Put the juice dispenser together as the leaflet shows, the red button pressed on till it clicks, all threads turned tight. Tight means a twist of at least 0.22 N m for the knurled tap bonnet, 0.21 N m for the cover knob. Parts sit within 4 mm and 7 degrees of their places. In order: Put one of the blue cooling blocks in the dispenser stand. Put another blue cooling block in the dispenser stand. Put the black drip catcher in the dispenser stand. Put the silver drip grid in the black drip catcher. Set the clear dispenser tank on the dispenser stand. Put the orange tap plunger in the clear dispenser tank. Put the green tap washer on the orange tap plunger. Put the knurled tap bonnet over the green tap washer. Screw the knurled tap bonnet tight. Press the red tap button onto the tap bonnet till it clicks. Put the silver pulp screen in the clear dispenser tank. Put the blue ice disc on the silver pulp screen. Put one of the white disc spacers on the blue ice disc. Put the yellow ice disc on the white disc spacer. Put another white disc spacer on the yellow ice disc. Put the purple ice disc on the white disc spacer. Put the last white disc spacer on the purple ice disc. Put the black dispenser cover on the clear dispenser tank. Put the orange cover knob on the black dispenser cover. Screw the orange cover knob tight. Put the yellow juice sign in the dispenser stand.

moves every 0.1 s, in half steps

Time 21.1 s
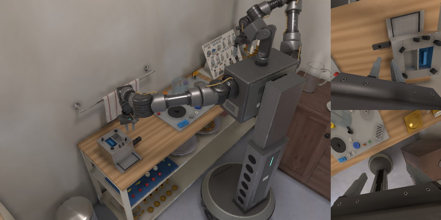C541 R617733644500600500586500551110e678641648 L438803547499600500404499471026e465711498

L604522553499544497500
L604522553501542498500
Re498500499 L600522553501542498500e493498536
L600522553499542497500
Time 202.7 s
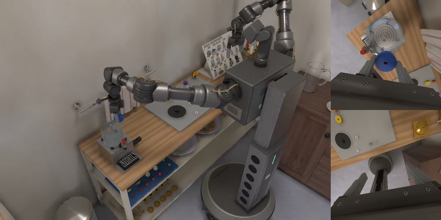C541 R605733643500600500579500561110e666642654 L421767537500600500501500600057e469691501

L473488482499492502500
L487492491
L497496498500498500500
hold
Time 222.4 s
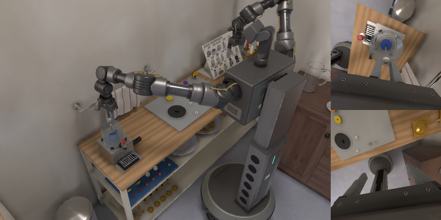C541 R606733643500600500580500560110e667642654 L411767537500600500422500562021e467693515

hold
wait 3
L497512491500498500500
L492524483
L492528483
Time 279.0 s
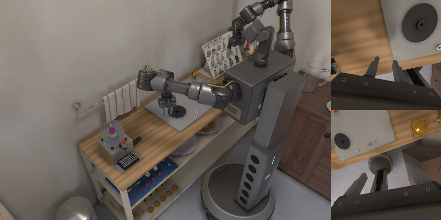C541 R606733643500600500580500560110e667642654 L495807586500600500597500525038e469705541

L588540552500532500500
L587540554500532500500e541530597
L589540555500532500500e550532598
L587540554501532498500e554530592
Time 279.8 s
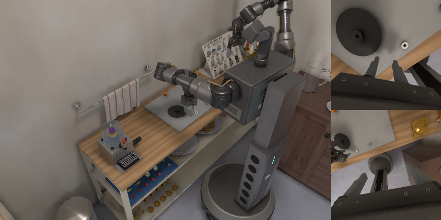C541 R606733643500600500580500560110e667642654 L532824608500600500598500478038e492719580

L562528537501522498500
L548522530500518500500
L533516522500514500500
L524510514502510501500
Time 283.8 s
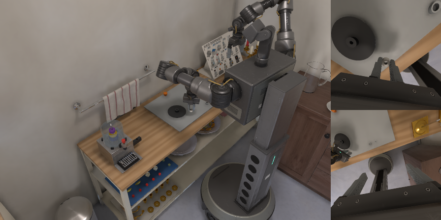C541 R606734643500600500580500560110e667642654 L532821608500600500598500478021e491717579

L408458443500466500500
L410456444500466500500
L409460441497466501500
L408460443497466501500
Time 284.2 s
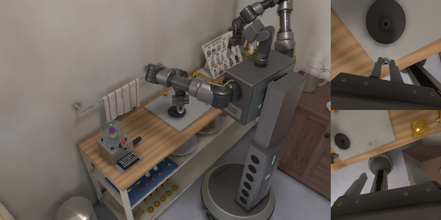C541 R606733643500600500580500560110e667642654 L512812596500600500600500503021e477709560

L408460443500466500500
L408458443500466500500e464462399
L411460443499466502500
L408458443499466502500
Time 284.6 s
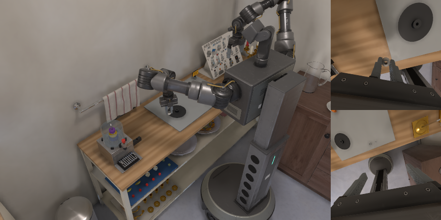C541 R606733643500600500580500560110e667642654 L493804584500600500596500528021e469702538

L410460444500466500500
L410458444500466500500
L410458444499466502500
L408458443497466501500e500482425
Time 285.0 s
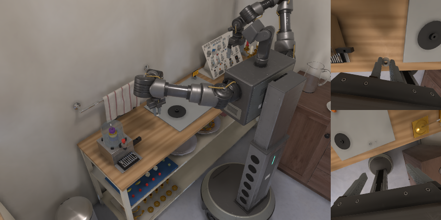C541 R606733643500600500580500560110e667642654 L474795572500600500586500551021e466699518

L408458443497466501500e502484432
L408458443499466502500e505488443
L408460443499466502500e506490448
L408458443500466500500e506490458
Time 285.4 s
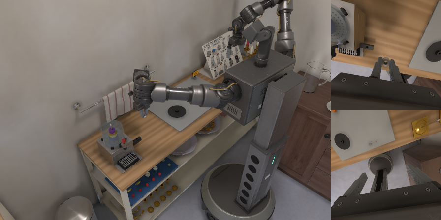C541 R606733643500600500580500560110e667642654 L454786560500600500571500571021e467696505

L408458443500466500500
L410458444499466502500
L410460444499466502500
L409458446499466502500
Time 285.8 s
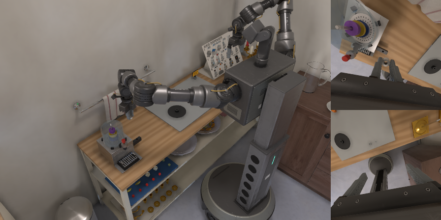C541 R606733643500600500580500560110e667642654 L437778550501600500553499585021e468695499

L410460447499468502500
L417462451498470503500
L433470460498476503500
L446476469499480502500
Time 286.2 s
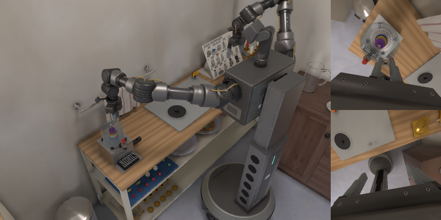C541 R606733643500600500580500560110e667642654 L418770538500600501531499595021e468693504

L460482478497486501500
L471486485497490501500
L484492494
hold
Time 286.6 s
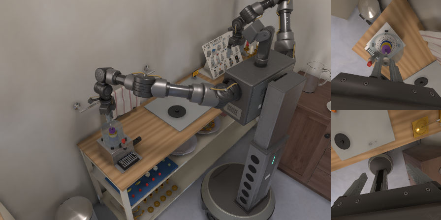C541 R606734643500600500580500560110e667642654 L411767534501600500523500597021e467693512

hold
L501500498
hold
hold
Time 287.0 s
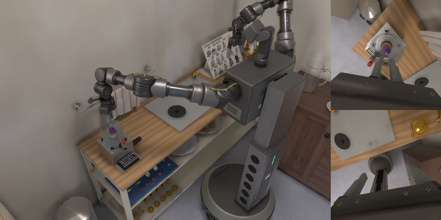C541 R606733643500600500580500560110e667642654 L411767534500600499523500597021e467693512

hold
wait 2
L494512501
L491526503
L491528503
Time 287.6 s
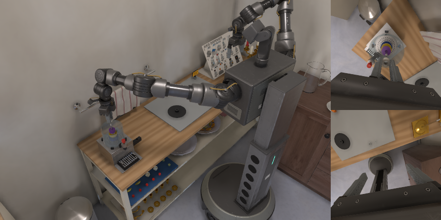C541 R607733643500600500580500560110e667642654 L411768534500600499523501597021e467694514

L494522501
L498516499502500501500
L501512498
L503510499
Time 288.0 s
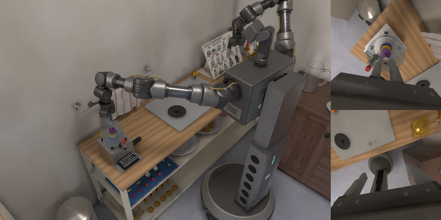C541 R606733643500600500580500560110e667642654 L410773534500600500523500597021e466697513

L502510501
hold
L499502502
hold
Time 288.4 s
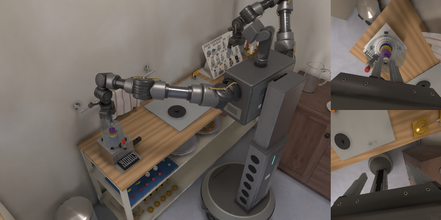C541 R606733643500600500580500560110e667642654 L410775534500600500523500597021e466697513

hold
L501518498
L500538500
L500548500
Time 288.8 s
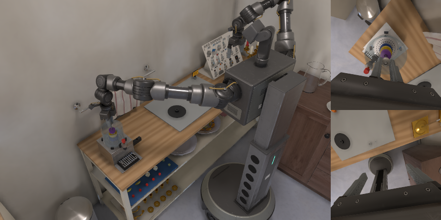C541 R607733643500600500580500560110e667642654 L410779534500600500523500597021e466699512

L500544500
L501532498
L501518498
L500508500
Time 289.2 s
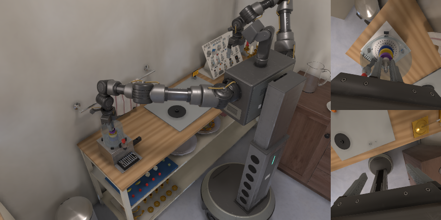C541 R606733643500600500580500560110e667642654 L410786534500600500523500597021e465703512

hold
hold
hold
L500500500500500500510
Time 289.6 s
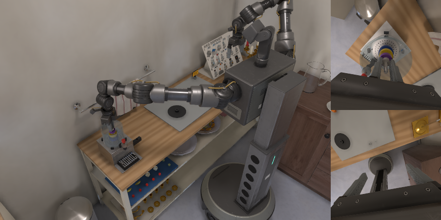C541 R606733643500600500580500560110e667642654 L410786534500600500523500597021e465703512

hold
hold
hold
L500488500
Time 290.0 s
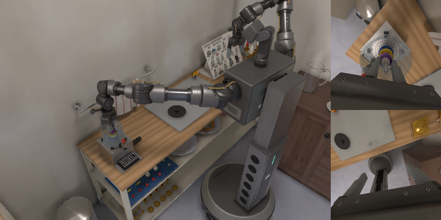C541 R606733643500600500580500560110e667642654 L410786534500600500523500597031e465703512

L500464500e503474502
L503436502
L507412507500502500500
L526430522500510500515
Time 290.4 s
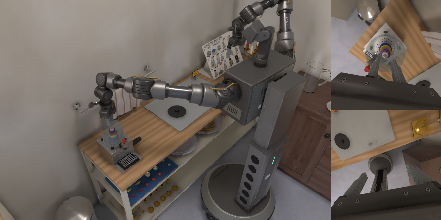C541 R606733643500600500580500560110e667642654 L411772535500600500524500597031e466696512

L553476547500520500500
L571518560498526499500
L576536566498528499500
L575542567501528498500
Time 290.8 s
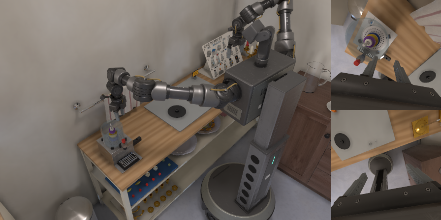C541 R606733643500600500580500560110e667642654 L423774546500600499540501592046e467694506

L579542570501530498500e498506506
L579540570501530498500
L579540570501528498500
L575542567501528498500
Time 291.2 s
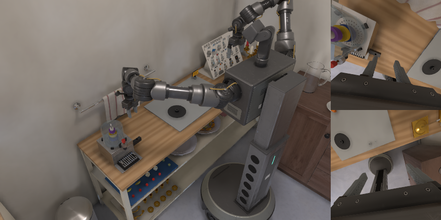C541 R606733643500600500580500560110e667642654 L442784562500600499560500580046e467696510

L575542567501530498500
L575542567500528500500
L578540567500528500500
L578540567501528498500e504508563
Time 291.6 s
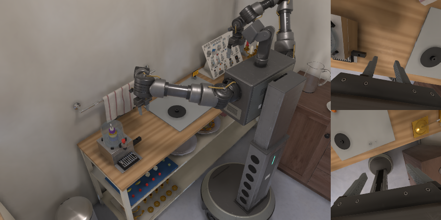C541 R606733643500600500580500560110e667642654 L458793577500600499576501565046e466699520

L575540567501528498500
L575540567501528498500
L577540569503530499500
L575540565502530501500
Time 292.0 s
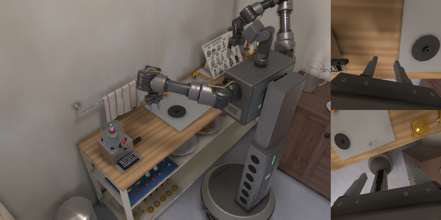C541 R606733643500600500580500560110e667642654 L472801589500600500587500550046e468702536

L574540566500528500500
L577540569500528500500
L575540567500528500500
L576540566501528498500e536520582
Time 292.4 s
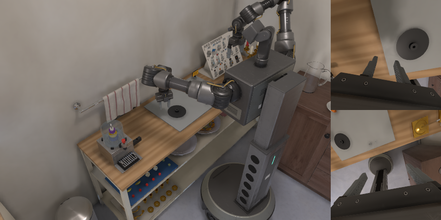C541 R606733643500600500580500560110e667642654 L490810605500600499596500528046e474708554

L575540565501528498500e542524581
L572538565502528501500e547526580
L570538561500526500500
L558538551500522500500
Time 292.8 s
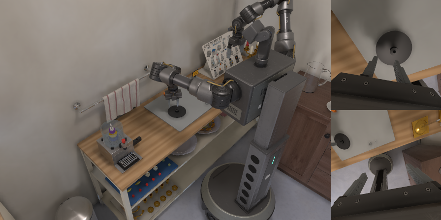C541 R606733643500600500580500560110e667643654 L505819618500600499600500509046e484713571

L540544534500516500500
L521542519503508499500
L509532508503504499500
L502518501
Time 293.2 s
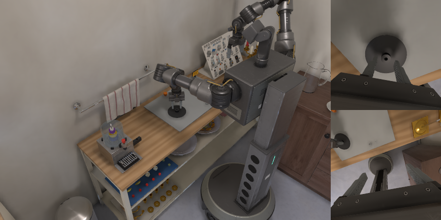C541 R606733643500600500580500560110e667643654 L509826622500600500600500503046e489720577

L500506500
hold
hold
hold
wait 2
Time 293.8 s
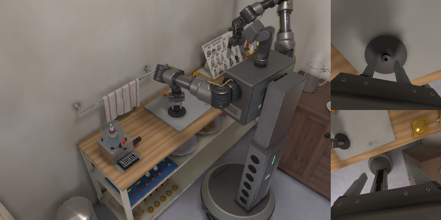C541 R606733643500600500580500560110e667643654 L509827622500600500600500503046e489721577

hold
L500516500
L501530498
L501532498
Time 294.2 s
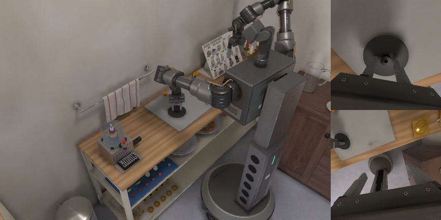C541 R606733643500600500580500560110e667643654 L509831622500600500600500503046e490723577

L500522500
L500512500
hold
hold
L500498500500500500493
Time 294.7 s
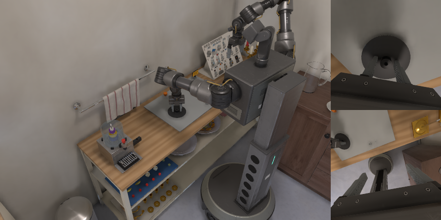C541 R606733643500600500580500560110e667643654 L509833622500600500600500503046e490725578

hold
hold
L500500500500500500493
hold
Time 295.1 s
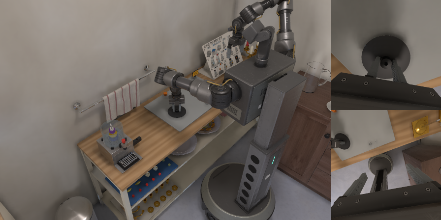C541 R606733643500600500580500560110e667643654 L509833622500600500600500503032e490725578

L500500500500500500493
hold
hold
hold
L501500498500500500493
L501500498500500500504
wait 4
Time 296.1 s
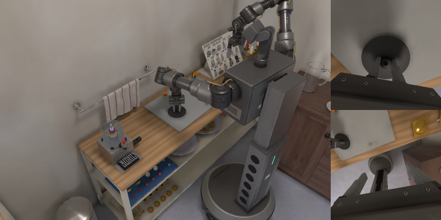C541 R606733643500600500580500560110e667643654 L509833622500600500600500503029e490725578

L497478498500498500500
L491454492500496500500
L473438472500486500500
L454438450500474500500
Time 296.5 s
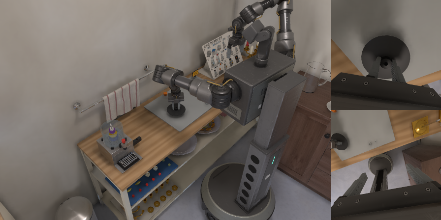C541 R606734644500600500580500560110e667643654 L508827621500600500600500505029e486720574

L443444435500466500500
L437448429498464499500e449456422
L435450428498464499500
L436452430498464499500
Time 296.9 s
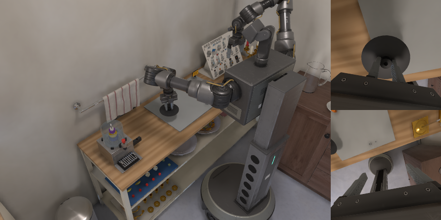C541 R606733643500600500580500560110e667642654 L494813605500600500595499533029e475711557

L435452428499462502500
L435450428499462502500
L435452428500464500500
L434452429498464499500
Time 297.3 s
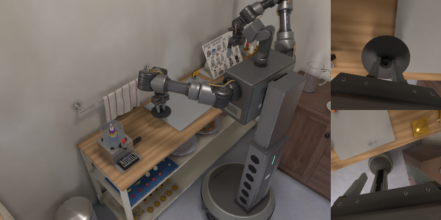C541 R606734643500600500580500560110e667642654 L480803590500600500582500557029e468705538

L436452430498464499500
L436452430499464502500e493472418
L437452429499462502500
L437450429500462500500
